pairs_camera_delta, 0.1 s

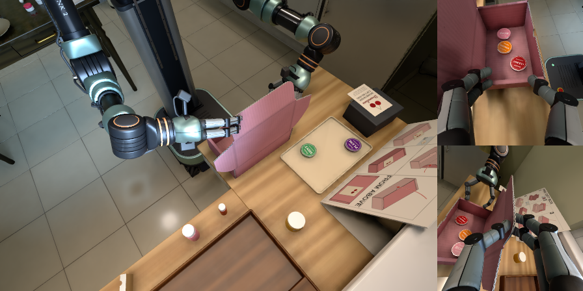R 36 -53 561, 92 -15 37, 40 22 -89, 0, tips 0 -6 144, 12 11 147, -12 4 145. L 184 -122 776, -46 73 50, -47 -68 56, 60, tips 0 39 145, 12 -38 147, -12 -38 147. Base. Camera 731, -11 -48 -87

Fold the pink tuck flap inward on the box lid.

R: position x=-3 y=+0 z=+7 rotation rx=-8.2 ry=+3.9 rz=-2.3 thumb thumb_x=+0 thumb_y=+26 thumb_z=-18 index index_x=+0 index_y=-30 index_z=-16 middle middle_x=+0 middle_y=-18 middle_z=-10 | L: position x=+0 y=+2 z=+4 rotation rx=-0.2 ry=+0.3 rz=-0.2 grip=+1 thumb thumb_x=+0 thumb_y=+0 thumb_z=+0 index index_x=+0 index_y=+0 index_z=+0 middle middle_x=+0 middle_y=+0 middle_z=+0 | base forward=+0 left=+0 turn_left=+0.0
